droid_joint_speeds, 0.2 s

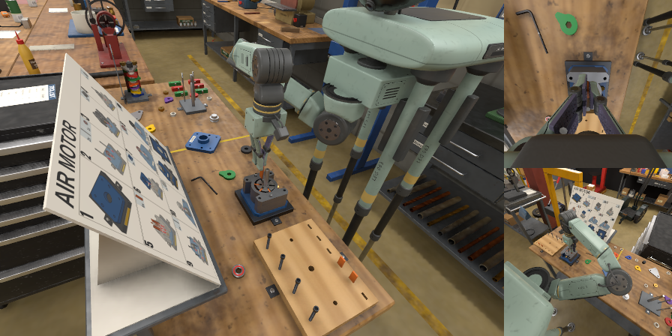R joints 62 107 -57 130 -55 102 -13, 520 49 104, 0 0 -100, -100 1 0, 3. Torso joints 613. Base. Camera 812 504 524, -39 -66 -64, -89 46 7

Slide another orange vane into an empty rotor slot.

[-0.09, 0.05, -0.10, -0.02, 0.00, -0.04, 0.09, 1.00, 0.000, 0.000, 0.000, 0.00]
